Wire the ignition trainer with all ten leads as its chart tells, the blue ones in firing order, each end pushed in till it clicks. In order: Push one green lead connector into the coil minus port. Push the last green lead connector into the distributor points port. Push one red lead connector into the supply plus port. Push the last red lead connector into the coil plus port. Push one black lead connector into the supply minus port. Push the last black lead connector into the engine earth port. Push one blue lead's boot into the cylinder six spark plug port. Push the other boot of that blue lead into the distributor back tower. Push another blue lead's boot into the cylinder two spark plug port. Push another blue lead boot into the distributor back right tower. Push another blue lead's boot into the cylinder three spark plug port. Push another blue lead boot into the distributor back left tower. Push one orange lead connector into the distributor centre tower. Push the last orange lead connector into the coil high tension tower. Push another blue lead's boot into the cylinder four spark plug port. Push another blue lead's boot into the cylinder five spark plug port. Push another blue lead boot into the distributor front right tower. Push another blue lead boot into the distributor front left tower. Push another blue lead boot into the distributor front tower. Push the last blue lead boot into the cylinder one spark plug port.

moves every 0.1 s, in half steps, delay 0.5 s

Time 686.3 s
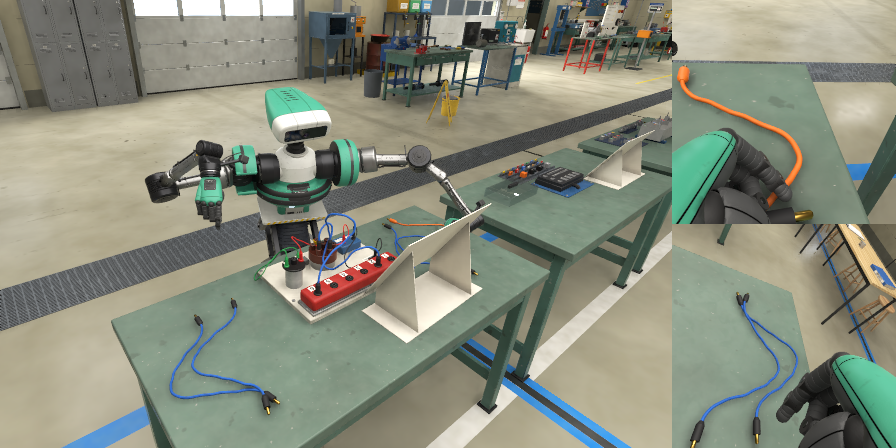C529 R414661531500600500515500401016t515525624i516568625m506544574r490540566l479539560e351661592 L640727648541577549577500436012t515472625i515434625m507457574r490460566l479461560e588648653

L494500504t500499500i500500501
L493500506i500502501
L495500506i499503501
L496500505
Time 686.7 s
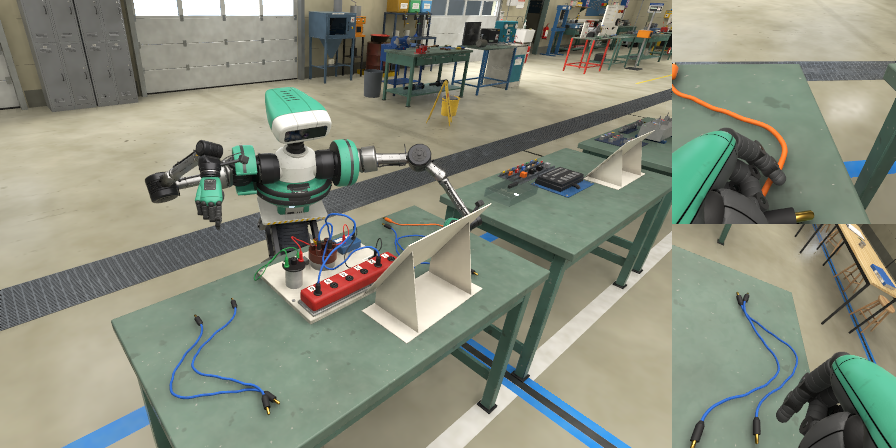C529 R414661531500600500515500401016t515525624i516568625m506544574r490540566l479539560e351661592 L640727648543577548574500433034t515485625i515416624m506457574r490460566l479461560e589647655

L494500499t500497500i500505501
L494500493i500505500
L494500490i500505500
L494502489t500497500i500504500
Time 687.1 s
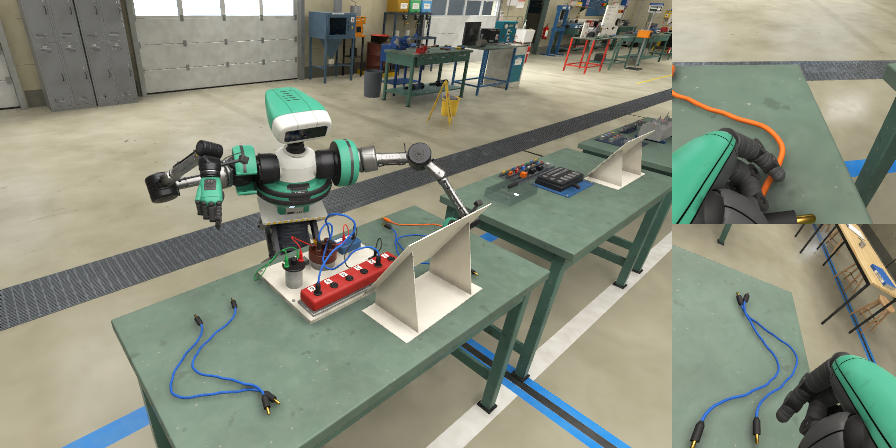C529 R414661531500600500515500401016t515525624i516568625m506544574r490540566l479539560e351661592 L639727649543577547573500432036t515487625i515415625m506457574r490460566l479461560e589646656

L496502489t500501500i499501500
L498500490t500496500i499506500
L501500503500500500500t500496500i499510500
Li499505500
